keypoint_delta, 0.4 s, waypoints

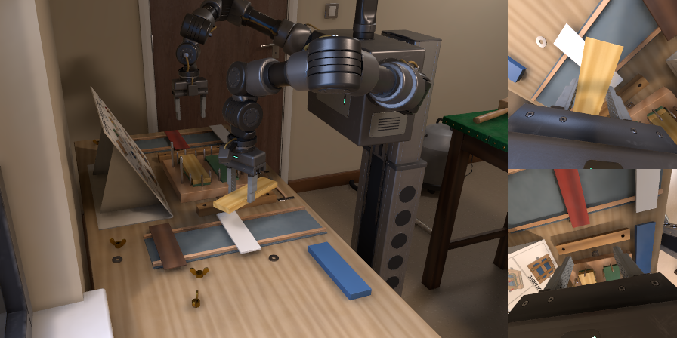R -202 513 1535, 0 100 0, 93 0 37, 74. L -19 553 1049, 0 100 -1, -77 1 63, 51. Base. Camera 661, 1 42 91, 100 -2 0

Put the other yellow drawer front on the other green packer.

R500499500 L471468636495499468505500535 B500500500
